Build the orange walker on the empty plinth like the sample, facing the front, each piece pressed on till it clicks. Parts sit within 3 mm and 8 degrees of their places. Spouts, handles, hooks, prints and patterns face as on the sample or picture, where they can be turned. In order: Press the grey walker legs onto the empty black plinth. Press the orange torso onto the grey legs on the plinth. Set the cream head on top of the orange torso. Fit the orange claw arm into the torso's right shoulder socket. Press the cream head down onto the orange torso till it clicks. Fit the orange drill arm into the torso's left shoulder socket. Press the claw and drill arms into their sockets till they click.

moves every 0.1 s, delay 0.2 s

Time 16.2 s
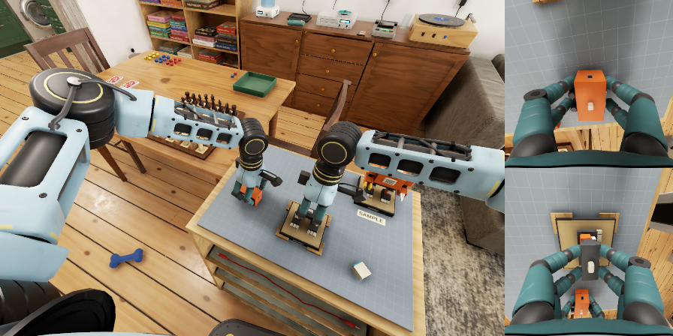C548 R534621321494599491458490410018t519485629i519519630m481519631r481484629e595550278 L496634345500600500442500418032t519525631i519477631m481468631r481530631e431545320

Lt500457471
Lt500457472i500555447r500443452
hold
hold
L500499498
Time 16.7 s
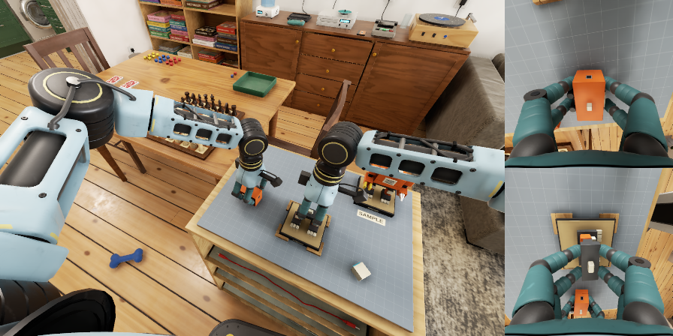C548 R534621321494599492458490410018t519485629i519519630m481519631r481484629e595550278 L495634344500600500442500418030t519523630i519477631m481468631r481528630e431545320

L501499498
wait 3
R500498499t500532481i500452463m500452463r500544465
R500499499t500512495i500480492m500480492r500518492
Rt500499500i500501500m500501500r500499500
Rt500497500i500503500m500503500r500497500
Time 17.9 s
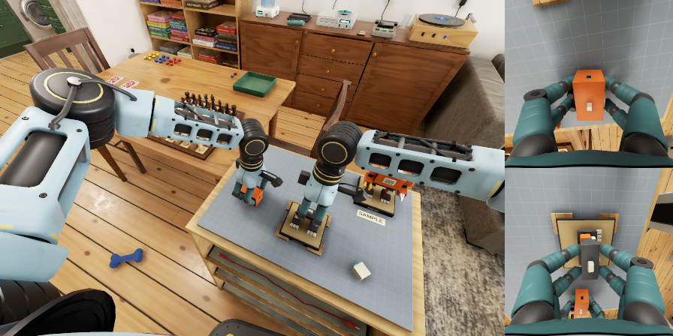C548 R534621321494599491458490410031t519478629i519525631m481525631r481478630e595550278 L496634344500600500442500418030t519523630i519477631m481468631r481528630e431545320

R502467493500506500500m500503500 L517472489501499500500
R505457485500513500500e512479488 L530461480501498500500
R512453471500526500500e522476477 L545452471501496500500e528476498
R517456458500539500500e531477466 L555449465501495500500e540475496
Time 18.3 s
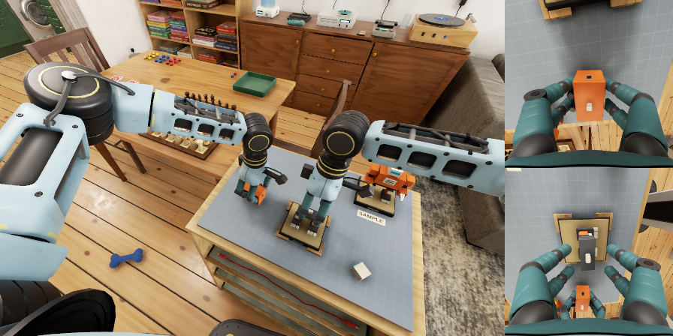C548 R534613320494599492454490412047t519468631i519532631m481532631r481469631e596548277 L500627342500600500443500418030t518524630i519477631m481468631r481528630e432543320

R521467447499548500500e536483457 L560452462501494501500e548478494
R522479443499552500500e535489453 L560461461501494501500e551484491
R520490446498550500500e530496454 L554477465501495500500e549492491
R516496454498543500500e524500459 L545494470501496500500e543500491
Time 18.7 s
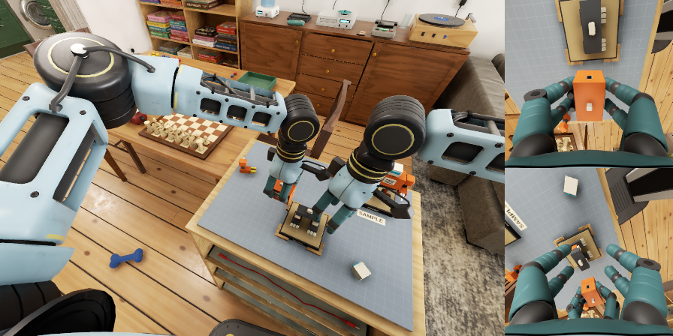C548 R540598306491600497418491443047t519468631i519532631m481532631r481469631e606539266 L519610331499600502448501414030t518524630i519477631m481468631r481528630e444534319

R510499469498530500500 L529506480e531506494
R504500482499517500500 L515511489500498499500e518507497
L505509496500499499500
R499500497
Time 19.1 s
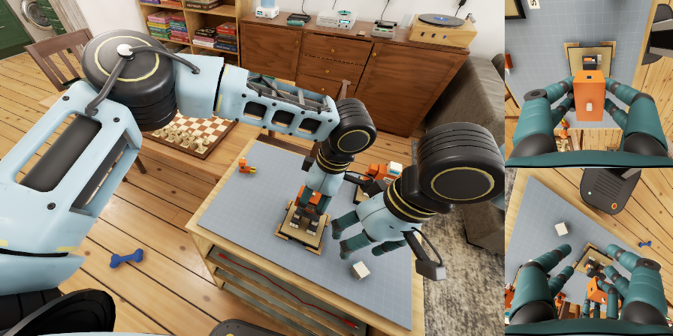C548 R546597291490599501401490490047t519468631i519532631m481532631r481469631e615538250 L534608321498600503453502412030t518524630i519477631m481468631r481527630e461533316

hold
hold
hold
hold
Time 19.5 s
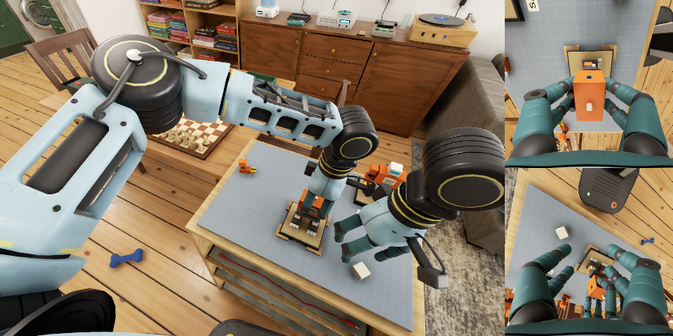C548 R546597290490599501401490491047t519468631i519532631m481532631r481469631e616538249 L535609321498600503453502412030t518524630i519477631m481468631r481527630e462534316

hold
R498500500 L497500500
R497500500 L497500501
hold
Lt501458474m500561450
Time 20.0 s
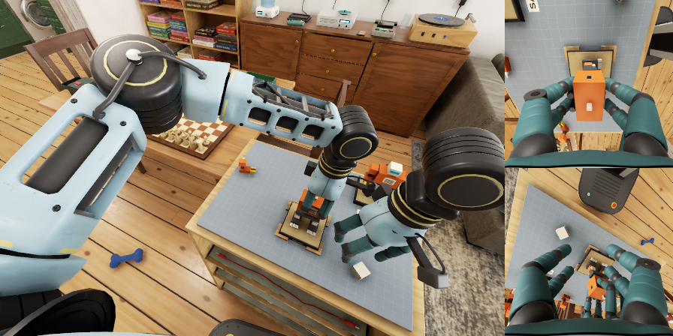C548 R546597290490599501401490491047t519468631i519532631m481532631r481469631e616539249 L535609321499600503453502412030t518524630i519477631m481468631r481527630e461534316

hold
hold
hold
L498500499
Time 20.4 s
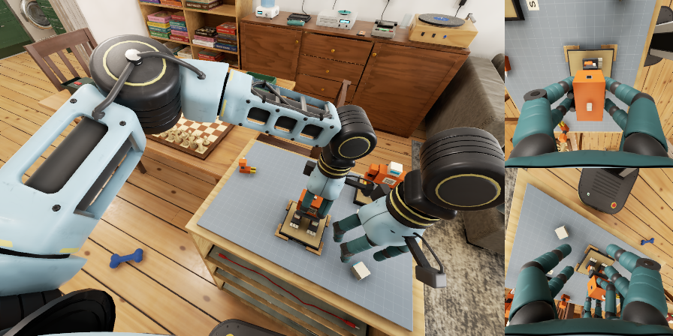C548 R546597290490599501401490491047t519468631i519532631m481532631r481469631e616538250 L534610321499600503453502412030t519524630i519477631m481468631r481528630e461534316

L498501499499499500500
L498503499
L498504499
L499505499500499500500
L499507499
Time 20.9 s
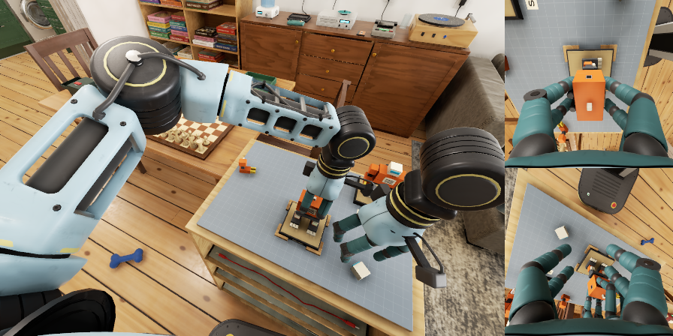C548 R546597290490599501401490491047t519468631i519532631m481532631r481469631e616538250 L534610321498600502454501411030t519523630i519477631m481469631r481528630e461534316

L499510499
L499512499
L499513499
L499514499
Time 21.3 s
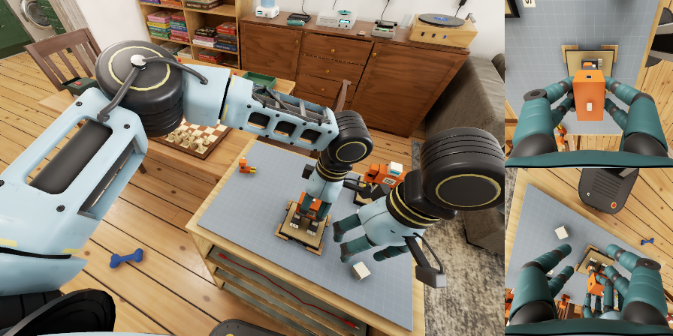C548 R546597290490599501401490491047t519468631i519532631m481532631r481469631e616538250 L534614321498600502454501411030t519523630i519477631m481469631r481528630e462536316

L499516500t499458472m500560451
hold
L499514500
L499509500
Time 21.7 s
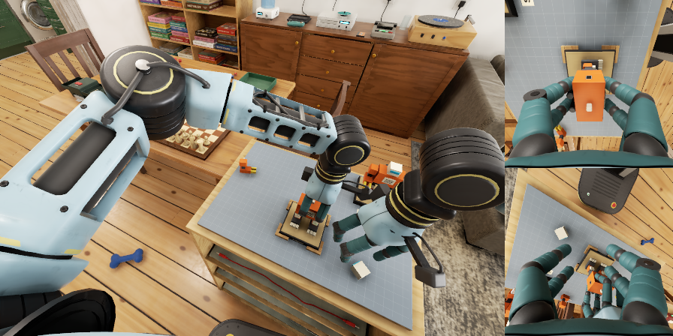C548 R546597291490599501401490491047t519468631i519532631m481532631r481469631e617539251 L535614322499600503455502411030t519523629i519477630m481468631r481527630e462537317

L499504500
L499500500499501500500
L499497499
L499496499
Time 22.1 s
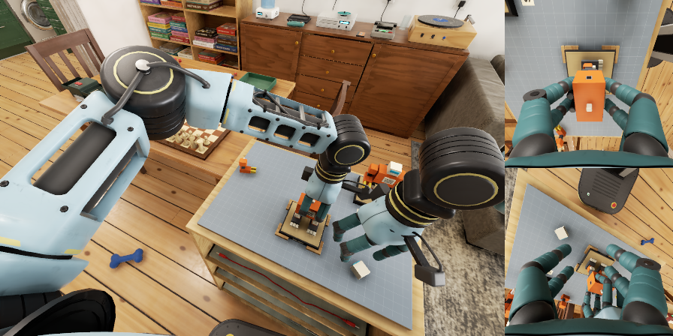C548 R546597291490599501401490491047t519468631i519532631m481532631r481469631e616539251 L534614322499600502455501411030t518524629i519477630m481468631r481528630e462537317

hold
hold
hold
Lt500476490i500537481m500540484r500463483
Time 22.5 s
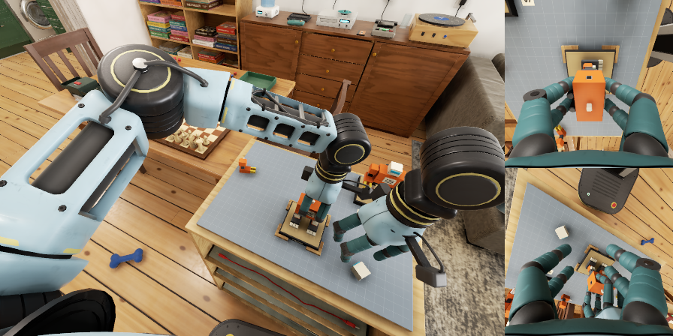C548 R546597290490599500401490491047t519468631i519532631m481532631r481469631e616538250 L534614321498600502455501411030t518524629i519477630m481468631r481527630e461536316

L499498499t501500500i500499500m500501500r500501500
Lt500502500i500498500m500498500r500502500
Lt500504500i500496500m500496500r500504500
Lt500510501i500486500m500490500r500509500
Lt500518501i500479499m500485499r500515500
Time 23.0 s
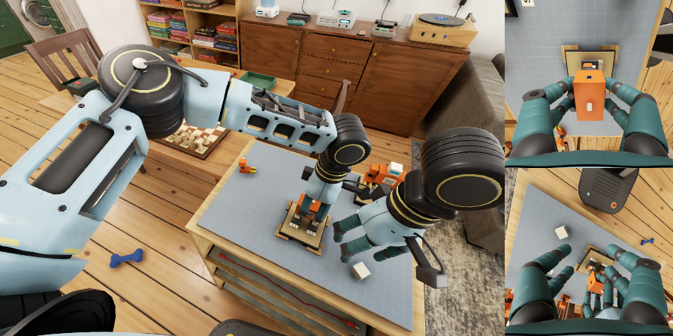C548 R546597290490599501401490491047t519468631i519532631m481532631r481469631e616538250 L534614321499600502454501411035t519526629i519475631m481466631r481530630e461537316

Lt500514501i500484500m500491499r500511500
Li500492500m500498500r500506501
hold
hold
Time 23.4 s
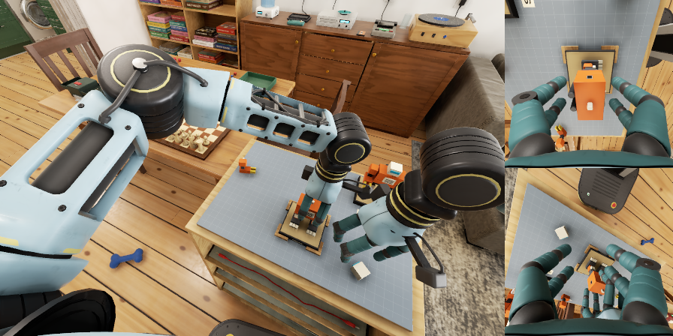C548 R546597290490599501401490491047t519468631i519532631m481532631r481469631e616538250 L534613321499600502454501411066t518541631i519459631m481455631r481542631e461537317

R499499499500501500500
R499499499500503500500 L499501499t500500501
R501499499500510500500
R503500498501521499500 L499500499
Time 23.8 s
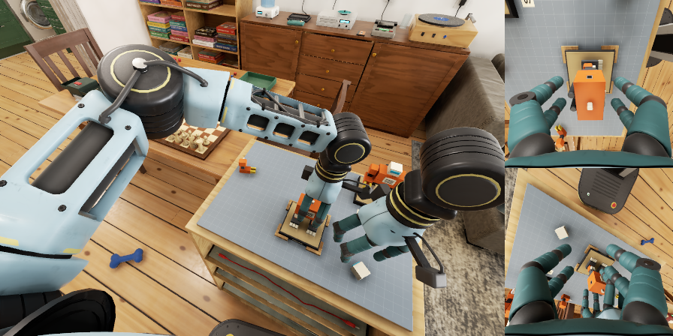C548 R546597290490599501401490492047t519468631i519532631m481532631r481469631e616538250 L534613321499600502454501411070t518543631i519457631m481457631r481543631e461537317

R506500497501534498500 L498494500
R509500496502545497500 L497485501500501500500e498490498
R510499496502552497500 L490476508501506501500e491487499
R510499496501554497500 L480471518501514501500e481487502
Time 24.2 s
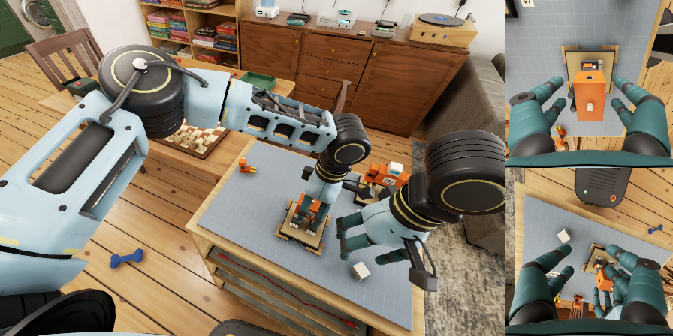C548 R547597290491600503402491515047t519468631i519532631m481532631r481469631e617539248 L534613321499600502454501411070t518543631i519457631m481457631r481543631e461537316

R510499497500555497500 L468474530501523502500t500489500i500512500m500512500r500489500e471492505
R510499497500555497500 L458484541501531503500e465499507
R510500497499555497500 L452493548502535503500t500494500i500506500m500506500r500494500e462502506
R511500497499555497500e496494503 L450498550503537503500t500488497i500520496m500520496r500480496
